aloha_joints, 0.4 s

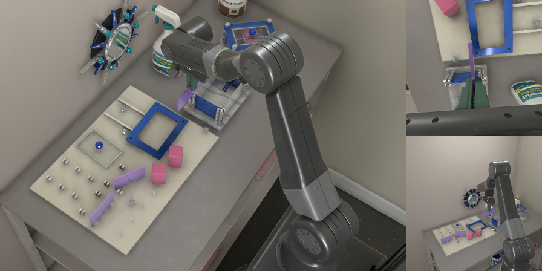R joints 15 45 72 -2 62 75, 596 -217 196, 0 -4 -100, 100 2 0, 3. Torso joints 537. Base. Camera 78 642 1445, 26 -49 -83, -82 -57 8
[0.259, 0.793, 1.253, -0.039, 1.085, 1.305, 0.03, 0.537, 0.000, 0.000, 0.000]

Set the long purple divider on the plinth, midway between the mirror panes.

[0.422, 0.835, 1.181, -0.056, 1.100, 1.141, 0.00, 0.537, 0.000, 0.000, 0.000]
